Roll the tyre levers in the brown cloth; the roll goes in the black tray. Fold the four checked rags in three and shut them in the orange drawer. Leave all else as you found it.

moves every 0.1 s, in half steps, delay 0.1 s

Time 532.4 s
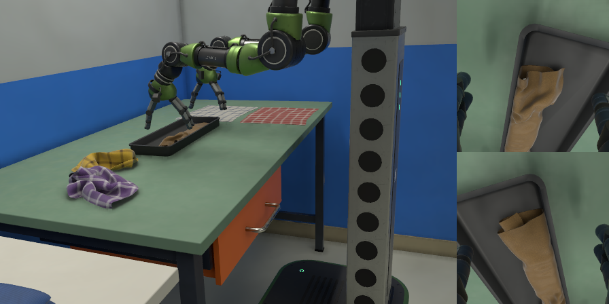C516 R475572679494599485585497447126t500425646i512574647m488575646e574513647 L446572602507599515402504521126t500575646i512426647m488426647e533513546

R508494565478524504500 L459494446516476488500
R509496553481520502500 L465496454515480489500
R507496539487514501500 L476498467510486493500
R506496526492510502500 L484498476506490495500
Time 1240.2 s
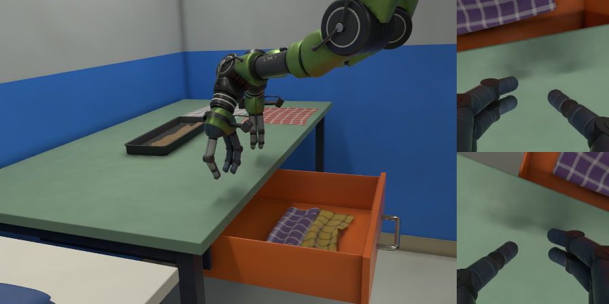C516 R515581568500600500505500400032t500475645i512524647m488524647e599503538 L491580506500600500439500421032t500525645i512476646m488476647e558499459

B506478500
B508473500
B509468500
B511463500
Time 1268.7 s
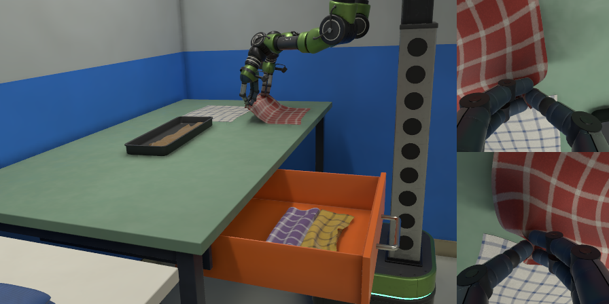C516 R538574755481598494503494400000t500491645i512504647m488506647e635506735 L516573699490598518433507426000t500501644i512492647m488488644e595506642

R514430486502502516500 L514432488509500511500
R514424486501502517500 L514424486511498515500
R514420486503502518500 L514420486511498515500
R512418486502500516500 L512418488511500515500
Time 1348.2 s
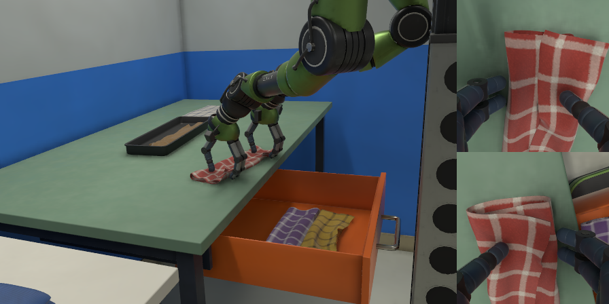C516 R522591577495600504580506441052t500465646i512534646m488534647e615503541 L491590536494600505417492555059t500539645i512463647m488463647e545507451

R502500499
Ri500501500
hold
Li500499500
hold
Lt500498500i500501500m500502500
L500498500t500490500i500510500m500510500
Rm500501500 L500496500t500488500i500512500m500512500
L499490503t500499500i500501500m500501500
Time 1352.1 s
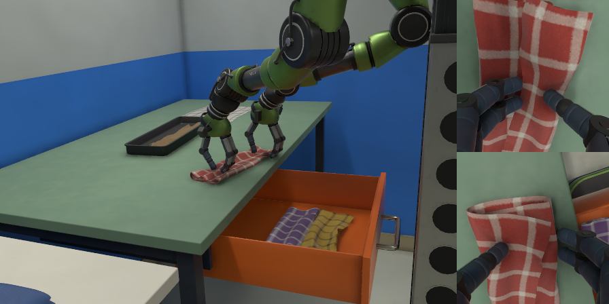C516 R522591577495600504580506441052t500465646i512534646m488534646e615503541 L487590545503600499415503553020t500519645i512481647m488483647e538505465

L494500502t500495500i500506500m500506500
L496500502t500495500i500506500m500506500
L496500502t500495500i500507499m500506499
L496500502t500495500i500507499m500506499
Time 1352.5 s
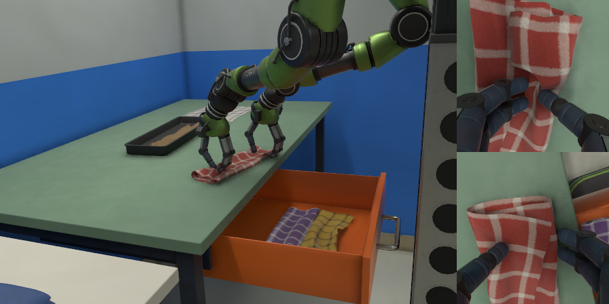C516 R522591577495600504580506441052t500465646i512534646m488534646e615503541 L486590546503600498416503553007t500513646i512488647m488490647e538504466

L496500502t500494500i500507499m500507499
L496502502t500494499
Rm500500501 L496502502t500499499i500507499m500505499
Lt500497499i500503499
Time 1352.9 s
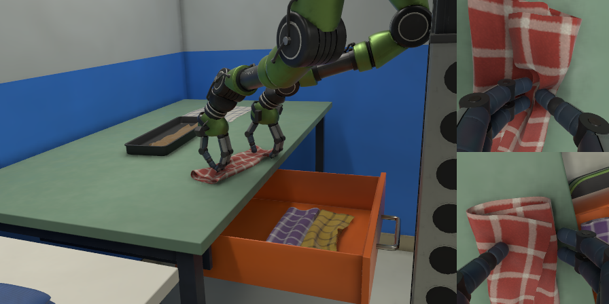C516 R522591577495600504580506441052t500465646i512534646m488534647e615503541 L486590546503600498416503553004t500512646i512491648m488490648e537504466

L497502499t500491496i500507497m500509496
Lt500485494i500511495m500513494
Lt500482492i500513494m500515493
hold
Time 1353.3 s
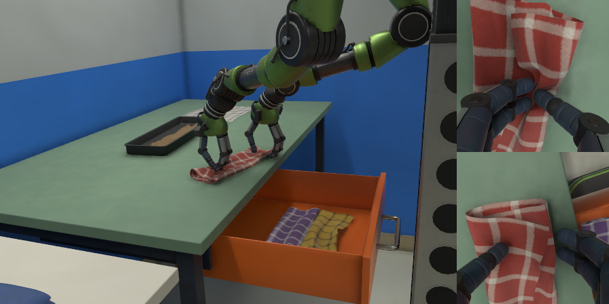C516 R522591577495600504580506441052t500465646i512534646m488534647e615503541 L485590547503600499416503553000t500508645i512493647m488493647e537504467

Lt500486493
Rm500501500
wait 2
Rm500501500
hold
L505500496
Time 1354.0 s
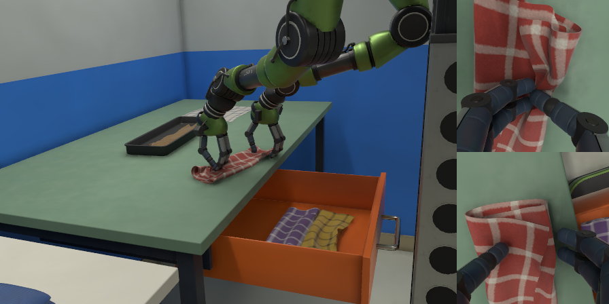C516 R522591577495600504580506441052t500465646i512534646m488534647e615503541 L485590547503600499416503553000t500505643i512493647m488493647e537504467

L507496495501500502500
L511490491502500506500
L517486488504500509500
L523486483504500509500
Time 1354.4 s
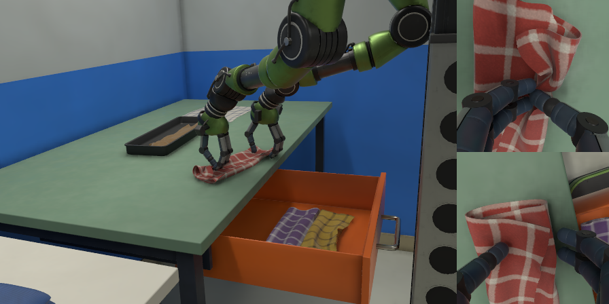C516 R522591577496600503580506441052t500465646i512534646m488535647e615503541 L486589546502600499415502553000t500505643i512495646m488494647e538504466

L529488481504500509500
L530492478504500509500
L530494478504500509500
L529496481503500507500
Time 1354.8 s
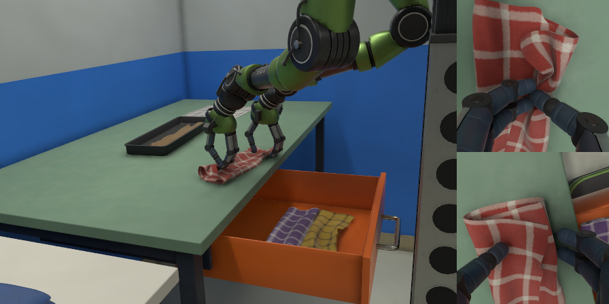C516 R522591577495600504580506441052t500465646i512534646m488534647e615503541 L490587543496600501416496553000t500505643i512495646m488494647e541506459

L525496483502500506500
Rm500500499 L520498487502500504500
L515498489502500504500
hold
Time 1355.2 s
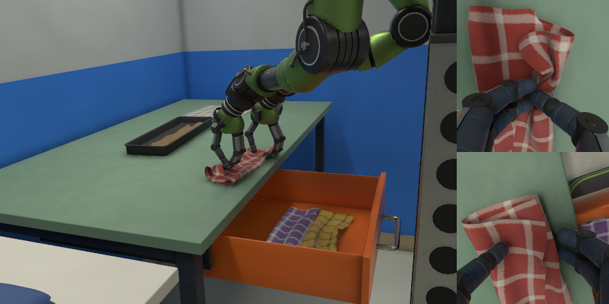C516 R522591577495600504580506441052t500465646i512534646m488534646e615503541 L494587541493600503416492553000t500505643i512495646m488494647e545506454

Rm500500501
Rm500500501
Ri500499500
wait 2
L502502499499500498500
L500506500498500494500
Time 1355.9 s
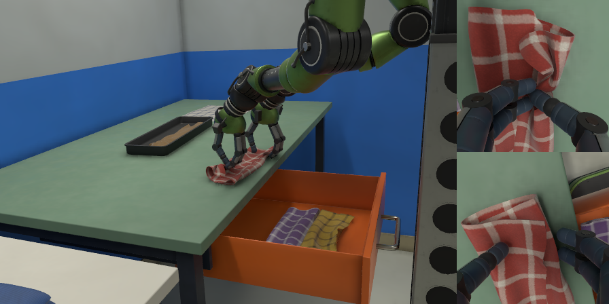C516 R522591577495600504580506441052t500465646i512534646m488534647e615503541 L494587540492600503416492553000t500505643i512495646m488494647e545506453

L498512501496500491500
L496516502494500487500
L496514502496500486500
L496512502497500488500
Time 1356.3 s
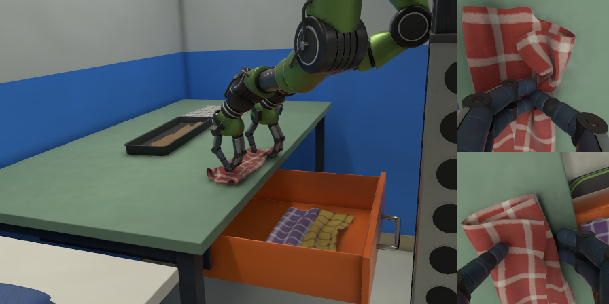C516 R522591577495600504580506441052t500465646i512534646m488534647e615503541 L494589541497600501415497553000t500505643i512495646m488494647e544506455

L499508498497500493500
hold
L501502497t500489495
hold
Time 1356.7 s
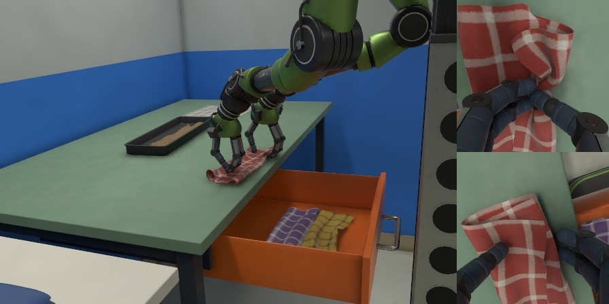C516 R522591577495600504580506441052t500465646i512534646m488534647e615503541 L494590541502600499415502553000t500505643i512495646m488494647e542506458

hold
L503502497t500491496i500508496m500510495
L505502496t500503500i500496499m500498498
L508502492t500520502i500480501m500482500
Rm500499500 L508502492t500527502i500474501m500479500
L508500494t500528502i500477501m500477501
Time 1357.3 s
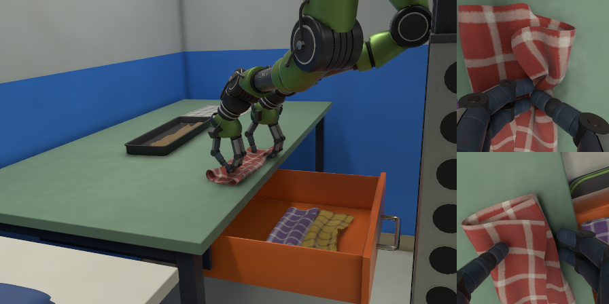C516 R522591577495600504580506441052t500465646i512534646m488534647e615503541 L494590540502600499415502553003t500510644i512489646m488490646e543506457

L508500494t500522500m500486500
L508502494t500516500i500495500
L508500494t500507500
L508500494t500501500i500501500m500501500
